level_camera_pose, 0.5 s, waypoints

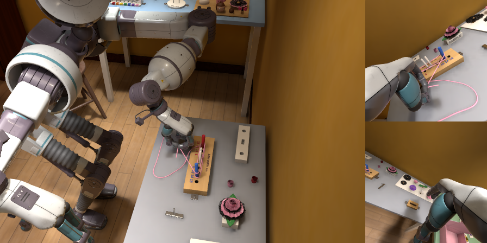R -268 671 362, 0 100 0, 96 0 -28, 119, tips 21 -14 152, 30 130 154, 6 130 155. L -14 944 855, 0 100 -1, -99 0 15, 0, tips 24 -49 133, 28 -63 135, 9 -56 79. Camera 988, 0 69 72, 100 0 0
R433668341500600500596500472119t500500500i500500500m500500500 L496736464500600499401500515000t500500500i500500500m500500500

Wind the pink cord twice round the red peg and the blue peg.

R433668340500600500596500473119 L506736491500600500401500515000t503484490i504516489m500501501
